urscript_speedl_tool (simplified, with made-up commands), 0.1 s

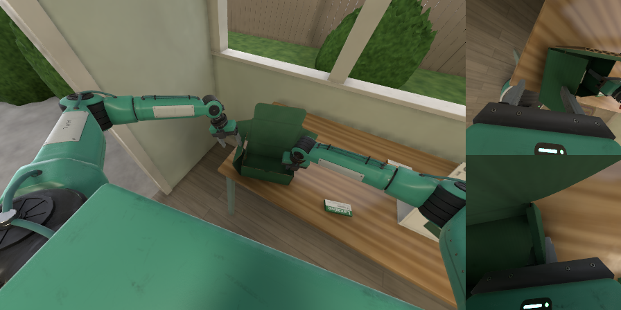R 284 659 426, 6 98 20, 97 -1 -25, 9. L -6 546 487, 36 93 -8, 90 -37 -22, 75. Base. Camera 685, 0 79 61, 100 0 0

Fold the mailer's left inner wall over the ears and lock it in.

right: speedl(in_tool([0.000, 0.000, 0.000, 0.00, 0.00, 0.00]), a=5)
right: rq_move(240)
left: speedl(in_tool([-0.004, 0.126, 0.124, 0.18, -0.04, -0.02]), a=5)
left: rq_move(81)
set_base([0.000, 0.000, 0.00])
